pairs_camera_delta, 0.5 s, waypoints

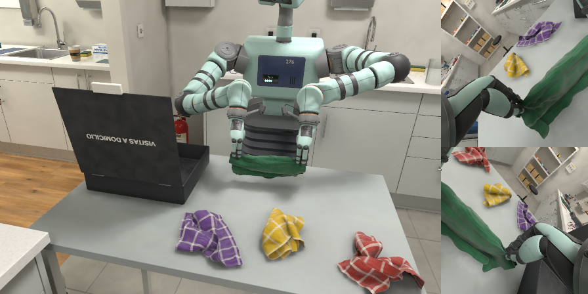R 56 25 1084, 1 87 50, -20 49 -85, 0, tips 12 32 105, 18 41 105, 4 41 106. L 249 44 1049, 0 86 50, 20 -49 85, 0, tips 13 -30 105, 19 -41 105, 4 -39 105. Base. Camera 598, 1 -90 -43

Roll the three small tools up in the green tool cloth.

R: position x=+2 y=+17 z=+22 rotation rx=-11.4 ry=-1.0 rz=+2.0 grip=+1 thumb thumb_x=+2 thumb_y=+20 thumb_z=-8 index index_x=-1 index_y=-13 index_z=-6 middle middle_x=+0 middle_y=-5 middle_z=-3 | L: position x=+3 y=+17 z=+22 rotation rx=-11.4 ry=-1.1 rz=+1.9 thumb thumb_x=+1 thumb_y=-21 thumb_z=-9 index index_x=-3 index_y=+12 index_z=-5 middle middle_x=+0 middle_y=+5 middle_z=-3 | base forward=+0 left=+0 turn_left=+0.0
